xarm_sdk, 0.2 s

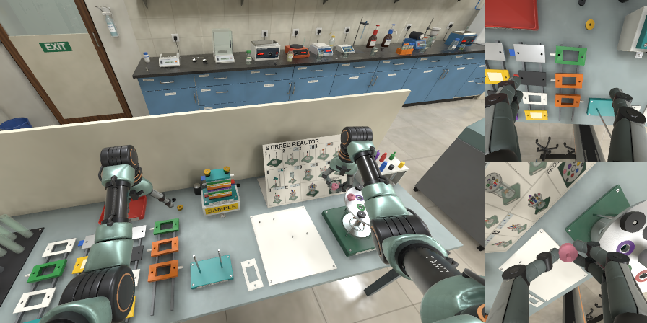R 565 -488 190, -1 -2 -100, -61 -79 2, 17, tips 0 -17 144, 12 18 146, -12 16 146. L 603 217 202, 0 0 -100, 0 -100 0, 126, tips 0 75 145, 12 -74 147, -12 -74 147. Base. Head -12 42. Camera 137 -19 795, 72 -16 -67, -21 -98 0
right.set_servo_cartesian([565.0, -487.5, 190.1, 178.8, -0.3, -37.7])
right.set_gripper_position(114)
right.move_thumb(0.0, -16.8, 143.8)
right.move_index(11.5, 18.1, 145.8)
right.move_middle(-11.5, 16.4, 145.7)
left.set_servo_cartesian([603.1, 217.4, 202.2, 179.9, -0.2, 0.0])
left.set_gripper_position(850)
left.move_thumb(0.0, 75.1, 145.4)
left.move_index(11.5, -74.1, 146.5)
left.move_middle(-11.5, -74.1, 146.5)
base.move(0.0, 0.0, 0.0)
head.move(-12.4, 42.2)

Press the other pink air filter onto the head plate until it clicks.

right.set_servo_cartesian([546.5, -536.5, 212.6, 178.1, 0.0, -42.2])
right.set_gripper_position(13)
right.move_thumb(0.0, 13.3, 126.7)
right.move_index(11.5, -9.8, 132.8)
right.move_middle(-11.5, -8.5, 133.7)
base.move(0.0, 0.1, 0.0)
